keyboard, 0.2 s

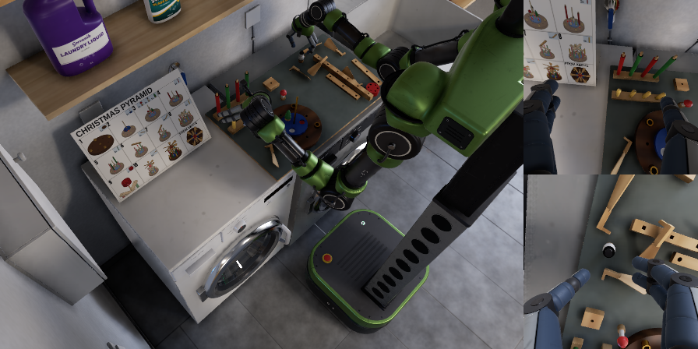R 183 1235 1354, 5 99 9, 91 -1 -41, 54, tips 0 -36 145, 12 35 146, -12 35 147. L -58 1093 917, -49 71 51, 73 0 69, 126, tips 0 75 145, 12 -74 147, -12 -74 147. Base. Camera 2198, 1 86 51, 100 -1 0

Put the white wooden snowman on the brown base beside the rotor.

R> d1 f11 w3
